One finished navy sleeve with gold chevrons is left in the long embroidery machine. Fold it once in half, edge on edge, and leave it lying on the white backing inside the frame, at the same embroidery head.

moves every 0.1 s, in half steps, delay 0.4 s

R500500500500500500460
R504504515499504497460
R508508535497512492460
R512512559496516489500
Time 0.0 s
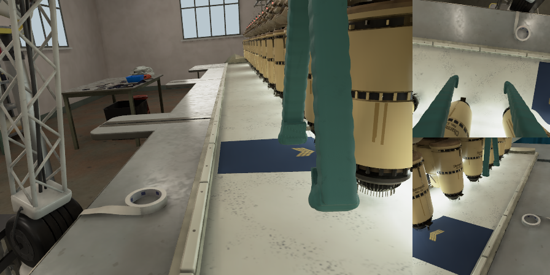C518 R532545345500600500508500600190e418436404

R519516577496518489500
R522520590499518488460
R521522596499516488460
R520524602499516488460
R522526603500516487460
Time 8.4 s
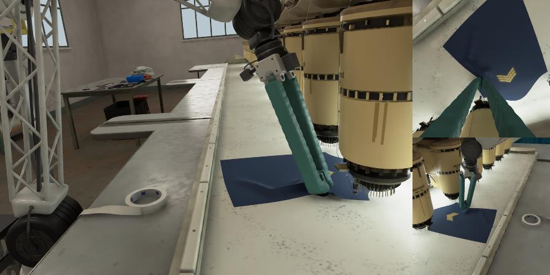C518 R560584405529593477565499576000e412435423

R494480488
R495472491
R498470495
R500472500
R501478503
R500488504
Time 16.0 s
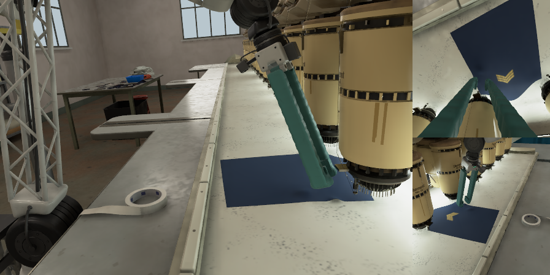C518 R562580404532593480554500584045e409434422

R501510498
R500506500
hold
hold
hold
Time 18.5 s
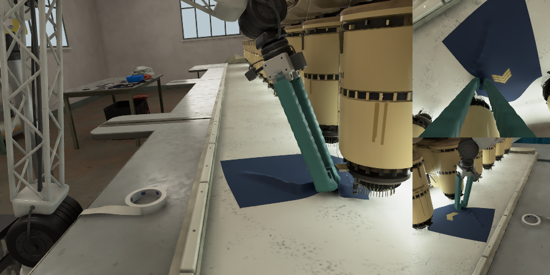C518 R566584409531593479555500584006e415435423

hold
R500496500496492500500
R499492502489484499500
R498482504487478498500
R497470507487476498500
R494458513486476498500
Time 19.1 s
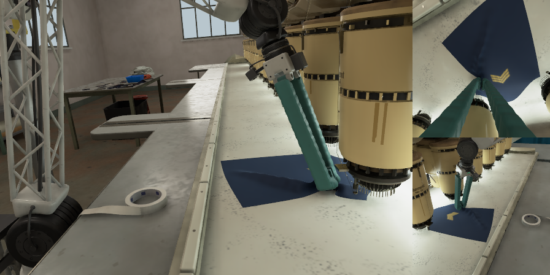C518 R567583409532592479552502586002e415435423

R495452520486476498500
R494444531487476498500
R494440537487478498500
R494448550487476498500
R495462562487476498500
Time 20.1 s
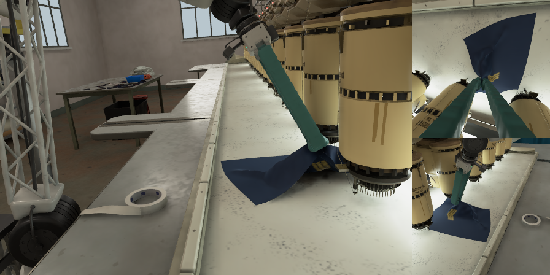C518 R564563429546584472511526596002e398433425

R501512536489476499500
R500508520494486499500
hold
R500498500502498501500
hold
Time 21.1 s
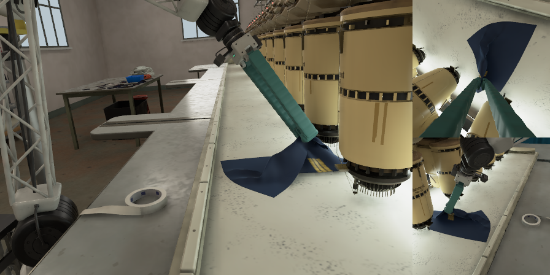C518 R565565442553580473491537592002e398433426

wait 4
R498506514496494500500
R498514528492488498500
R497522539492486498500
R495528542492484498500
R496534545491484500500
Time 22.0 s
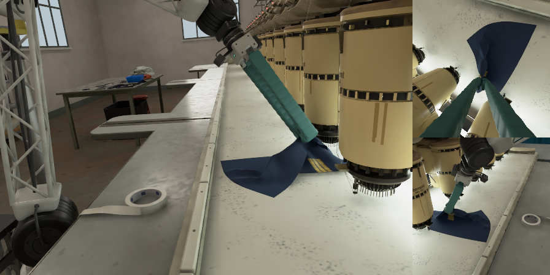C518 R564566445554580473488539591002e398433426

R496536540493484501500
R496538531493486501500
R497532525494484499500
R499528517494484499500
R499518511494486499500
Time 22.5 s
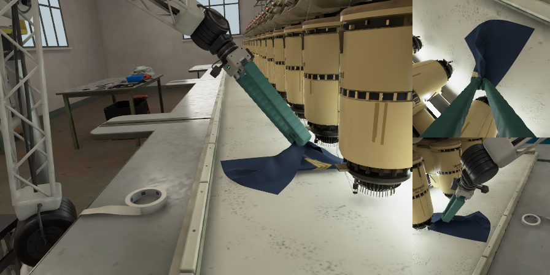C518 R564574455558577474476547585002e401433429

R499512506496492500500
hold
hold
hold
hold
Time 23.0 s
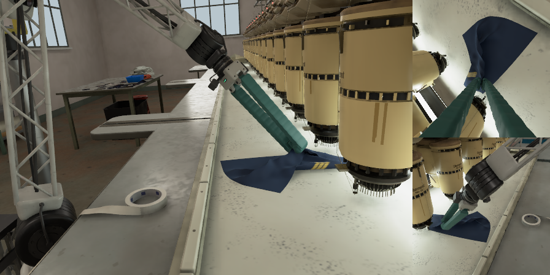C518 R563580459562575475468553579002e403434431

R500500500500498500524
hold
R497498501500500500500
hold
R500500500
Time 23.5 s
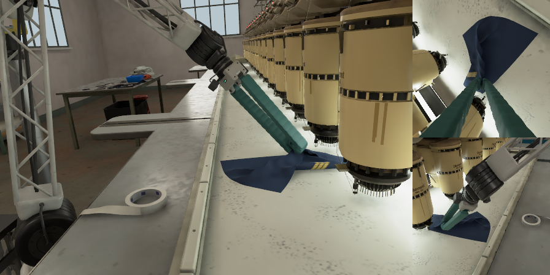C518 R563580459562575476467552579002e403434431

hold
hold
hold
hold
R497498501
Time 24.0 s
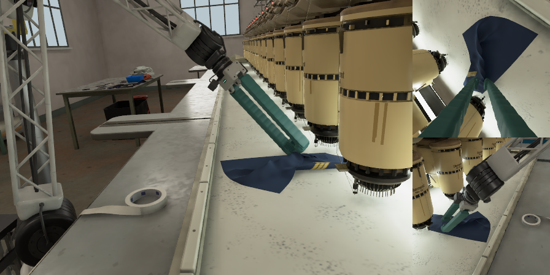C518 R563580459562575476467552579026e402434431

R497496501
R495492502
R489488504
R484482506
R482476505503504504526
R478468505507510508500
R472462498513516510500
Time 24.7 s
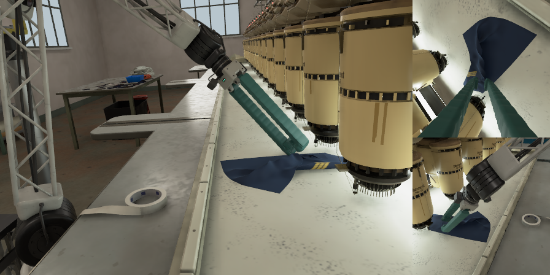C518 R562578460562575476467552579026e401433430

R464460483515520514500
R461468461516522517500
R466482442518524518500
R471496426518526518500
R476504420516526518500
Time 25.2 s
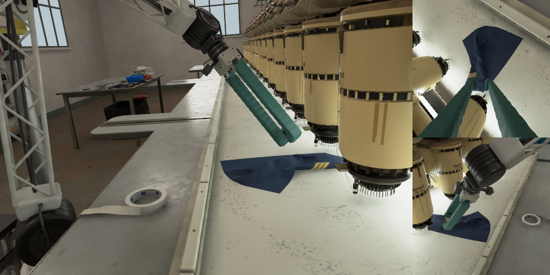C518 R555569459554581476473543586043e395433427

R479504419516524518500
R480502420516524518500
R480504422515526516500
R483510423515526516500
R484518431514524518500
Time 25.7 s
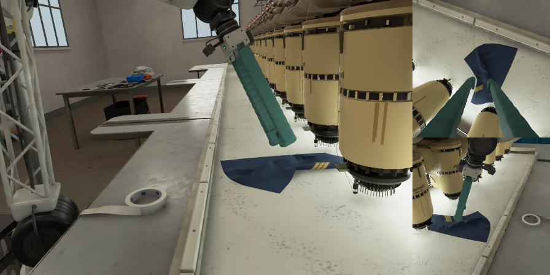C518 R546568438533593484489521597052e392433423

R489530448514524518500
R491536467512524517500
R496534480514524518500
R500522491511520514500
R500512496505510509500
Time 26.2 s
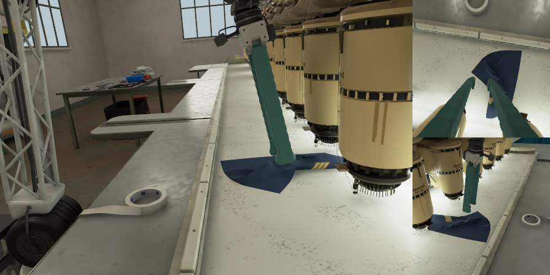C518 R542571422517598494507504600052e400433422

hold
hold
R500500500498500499500
R503502499498504499497
R508508497498510499500
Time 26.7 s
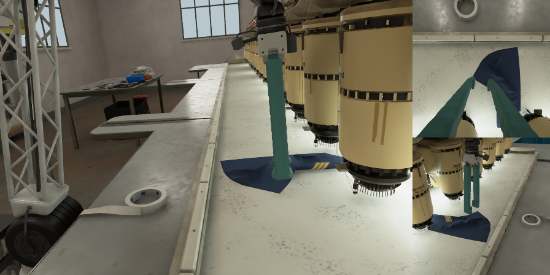C518 R541577419507600501521497598052e411434420

R512518494497514501500
R512526493497514501500
R510526494498514499500
R502522496498516499500
R498520499498514499500
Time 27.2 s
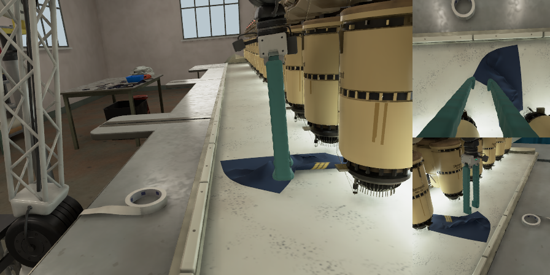C518 R543579419507600499527499596052e413435421

R499514502498508499500
R500508500
hold
hold
hold
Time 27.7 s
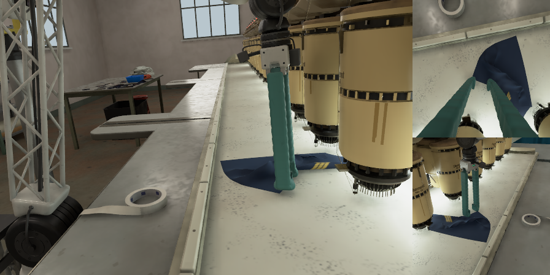C518 R544584418507600497538501592049e416435421

hold
R497502501
R497504501
hold
R499504502500502500490
R500506504500502500490
R503506508499500502490
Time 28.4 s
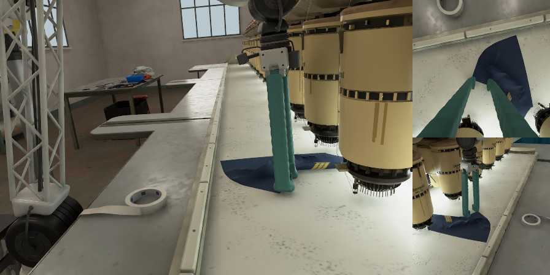C518 R544585418507600497538500592049e416435421

R505506509
R505506509500500500490
R503506508498500499490
R503506508498500499490
R503506508500500500490
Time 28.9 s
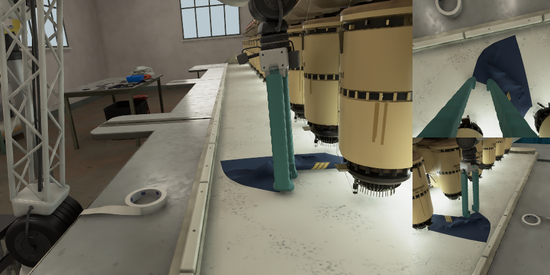C518 R544585419506600497539500592039e417435421

R501506507500500500490
R503506508497500501490
R503506508497500501490
R503506508500500500493
R501506507500500500495
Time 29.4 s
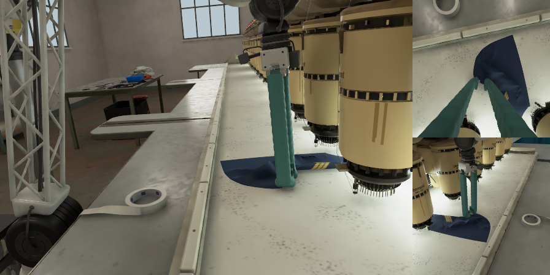C518 R545585422507600497539500592017e417435422

R500506504
hold
R499506502
hold
hold
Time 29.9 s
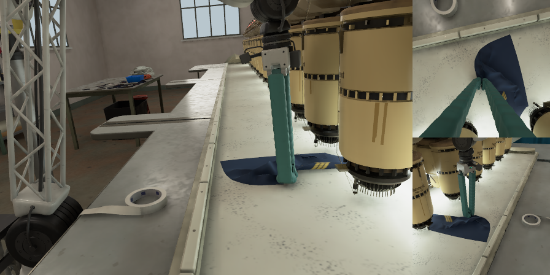C518 R546585423507600497539501592002e418436422

hold
R500496500495490497500
R498492499490478498500
R494480499486470498500
R493468497484466497500
R487452498485466495500
R479446501485466495500
R470442517484466497500
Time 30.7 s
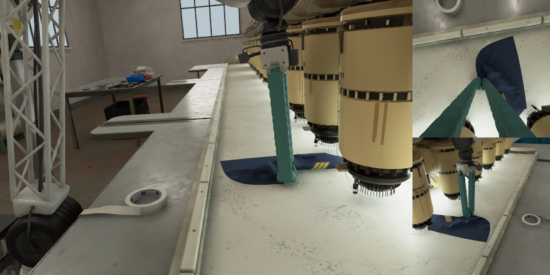C518 R545583423509599491526506596002e415435423

R463442531484466497500
R460450547484466497500
R455462558486466498500
R454480564486466498500
R455490567487466498500
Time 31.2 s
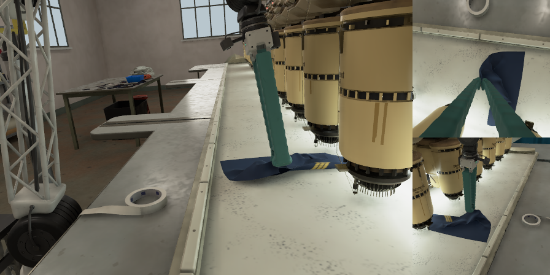C518 R539569427517596480494521598002e399433424

R459504563487466498500
R465512554487466498500
R470514544487466500500
R478514536488468501500
R488510521495480502500
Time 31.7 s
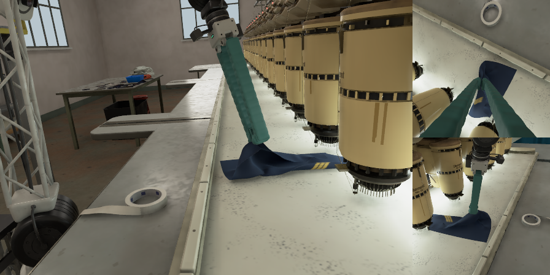C518 R528563443529592472466537586002e384432421

R495504506502492501500
hold
hold
hold
hold
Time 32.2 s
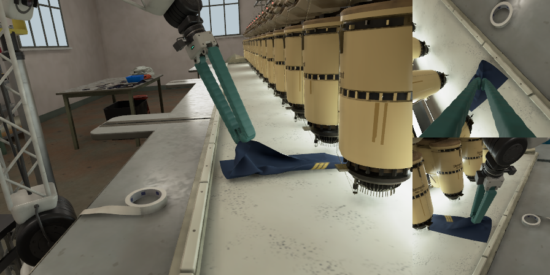C518 R523566451537588470448546572001e380433418

hold
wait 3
R494498513496494500500
R487498527494486499500
R480502537492482498500
R478506541492482498500
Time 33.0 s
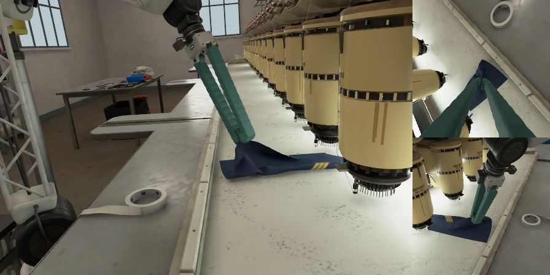C518 R523566451536589472448544573001e380433418

R481512544494482499500
R484516539493482501500
R486516529493482501500
R490512522496484500500
R495506511499490502500
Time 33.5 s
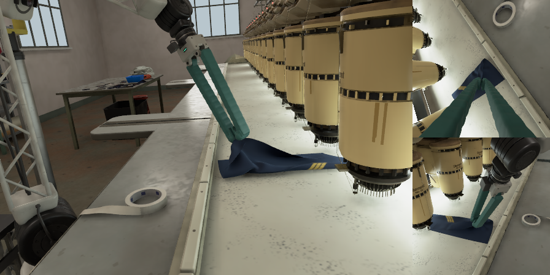C518 R518567461542586470439551561001e379433417

hold
R500500500
R498498499500500500500
R500500500
hold
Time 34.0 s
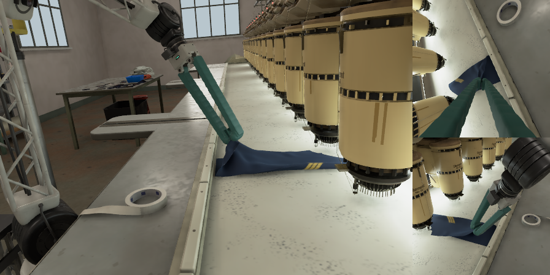C518 R516570466545584471433554551001e380433417

R500500500
hold
hold
R497508507503500504500
R491518514503498508500
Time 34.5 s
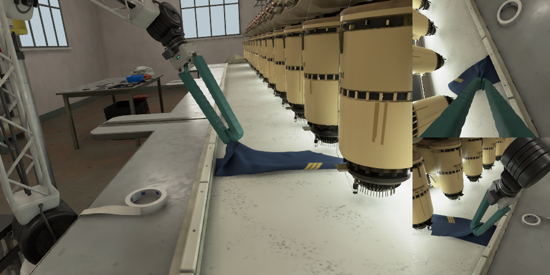C518 R516570466545584471433553551001e380433416

R489528519504498511500
R485532522504498511500
R487534518505498509500
R490534515505498509500
R495528511504498511500
R497518505505498509500
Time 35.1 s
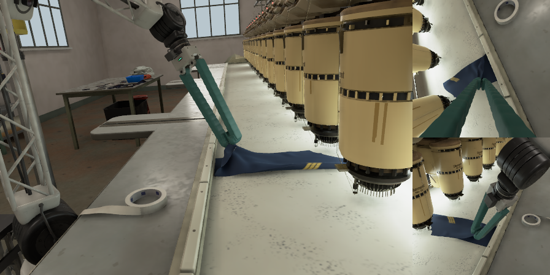C518 R514575470540588474429548552001e383432419

R499508502
R497502501501500503500
hold
R501500498500500500500
R501500498500500500540
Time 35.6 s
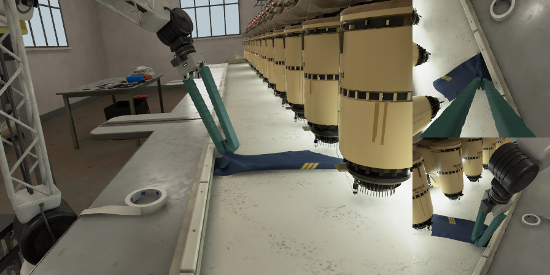C518 R512581472534591477425541552001e386432422

R504498495500500500540
R510496494500500500540
R513492491500500500540
R513492491500500500540
R516492490500500500540
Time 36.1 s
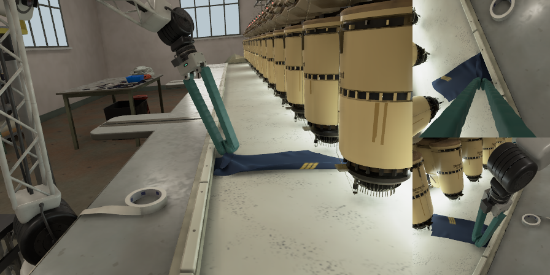C518 R513581472533591477425540552002e386432422

R516492490
R510494494
hold
hold
R500500500
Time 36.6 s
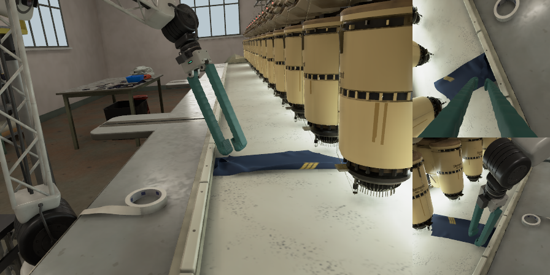C518 R517579469533592478425540552036e387432422

hold
hold
R502486501498500499500
R505470498
R518458491
R535456483501500498462
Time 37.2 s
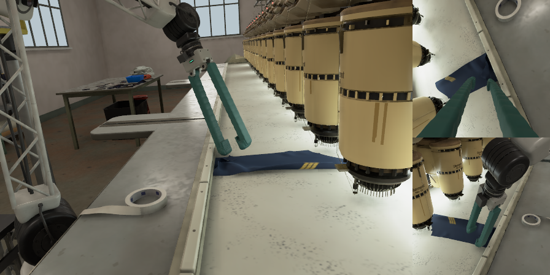C518 R517579469533592477425540552050e387432422

R555464473
R573474462
R584486463
R587492466
R588498469
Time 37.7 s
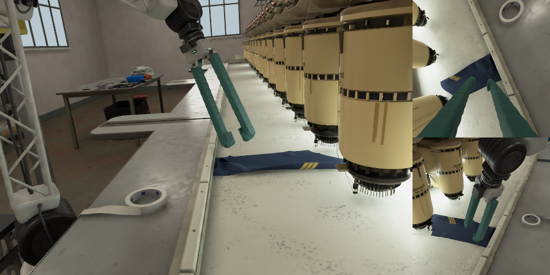C518 R522570467534591477425540552050e387432422

R589504471
R590512474
R585518474
R577522472
R566520474
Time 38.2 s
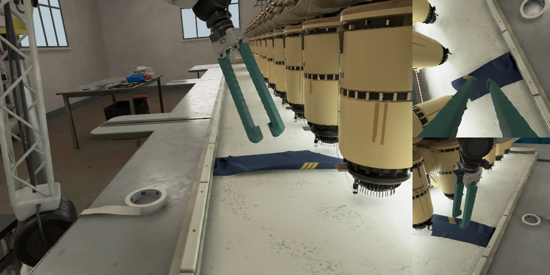C518 R545567457532592478424539552036e401433428

R550518479
R535516481
R522520477
R511524472
R502524472
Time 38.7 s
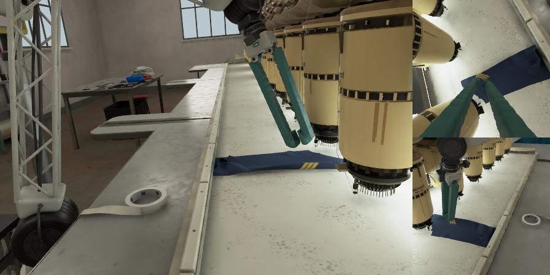C518 R565572449533592478425540552012e417436432

R499520473
R498516472
R498514472
R498510472
R498508472
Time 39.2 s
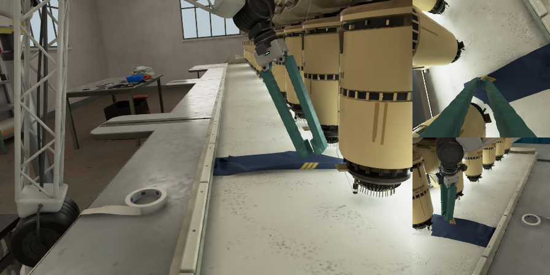C518 R569578442534591477425541552012e419436431

R498506472
R499504475
R500504478
R498502481
R499500488
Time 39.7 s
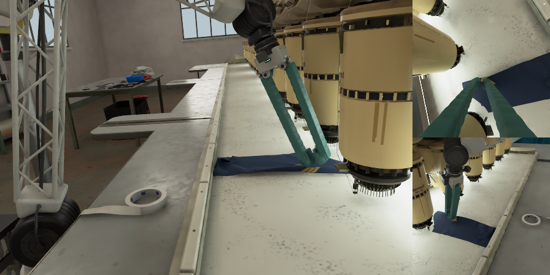C518 R569581435534591477425541552012e418436429

hold
hold
hold
R499490502
R497480501
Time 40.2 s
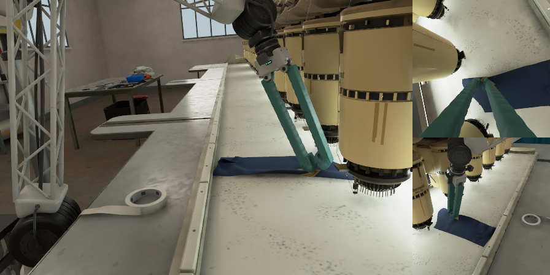C518 R568582431534591477425541552012e417436428

R491472505
R483472512
R474476523
R466488530
R463504531
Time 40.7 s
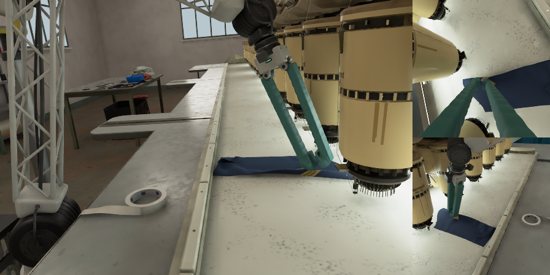C518 R568579431534591477425541552012e415435428

R469520527
R481528517
R488528507
R495522502
R498516499
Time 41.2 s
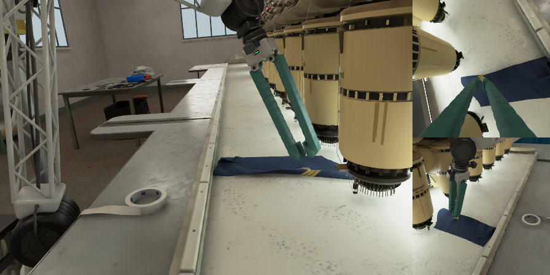C518 R560576438535591476425542552012e409434428

hold
R500502500
R500500500
hold
hold
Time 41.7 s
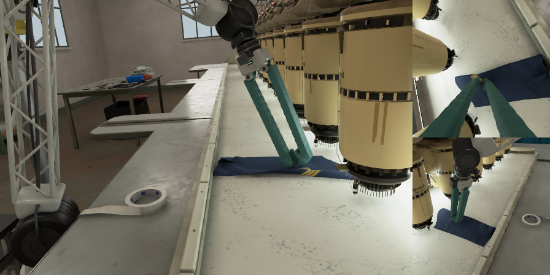C518 R558582440534591477425541552012e409434429

R500500500
R501502503
R505502509500498500500
R512502517500494500500
R519500525500490500500
R525502532500488500500
R526502534500488500500
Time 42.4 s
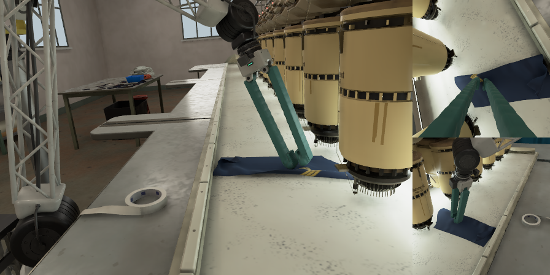C518 R558582440534591477425541551012e410434429

R526502534500488500500
R520502527501490498500
R514502518501494498500
R506500507
R501502503502498501500
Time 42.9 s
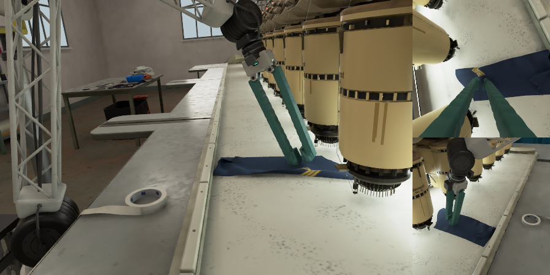C518 R565583448536591480420541543012e415435431

hold
hold
hold
hold
R498492499
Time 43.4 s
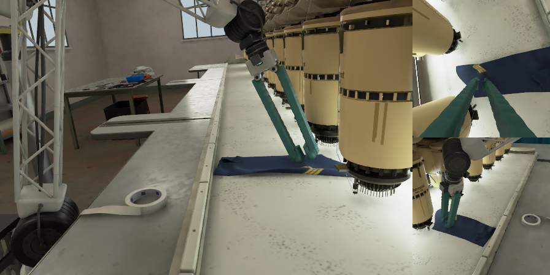C518 R567583451536591482418541541012e417436432

R497484496
R494476490
R486474482
R474480470
R465490461
R464502459
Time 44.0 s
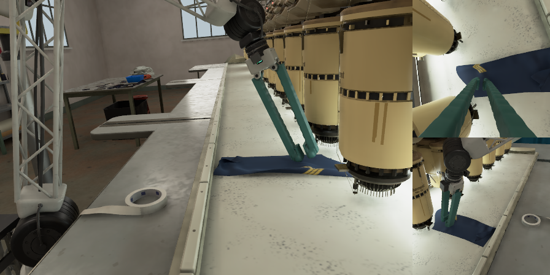C518 R566580450536591482418541541012e414435431

R469512463
R477520474
R487524485
R494522493
R499514497
